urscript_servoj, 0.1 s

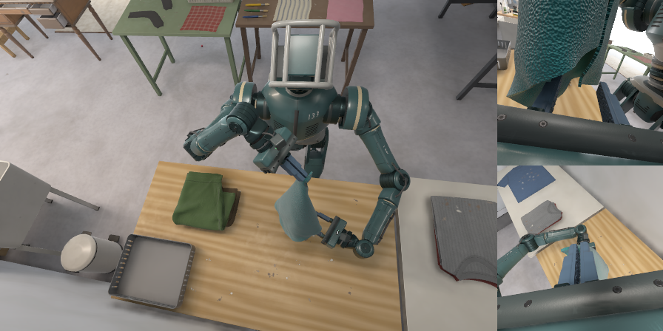R joints 110 18 -47 83 -83 88 -168, 441 24 1434, 35 71 -62, 90 -44 0, 4. L joints 54 37 -58 71 148 -88 -92, 453 92 1045, -43 -90 -4, -90 43 -1, 51. Torso joints 439. Base. Camera 705 -2 2035, -41 -17 -90, -15 98 -11
servoj([1.9273, 0.3146, -0.8202, 1.4461, -1.4534, 1.5439, -2.9327]) # right
rq_move(246) # right
servoj([0.9485, 0.6371, -1.0140, 1.2393, 2.5904, -1.5426, -1.6021]) # left
rq_move(137) # left
set_torso([0.439])
set_base([0.000, 0.000, 0.0000])

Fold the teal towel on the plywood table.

servoj([1.9271, 0.3146, -0.8194, 1.4450, -1.4523, 1.5439, -2.9354]) # right
rq_move(249) # right
servoj([0.9020, 0.6106, -0.9654, 1.3008, 2.5378, -1.4929, -1.5625]) # left
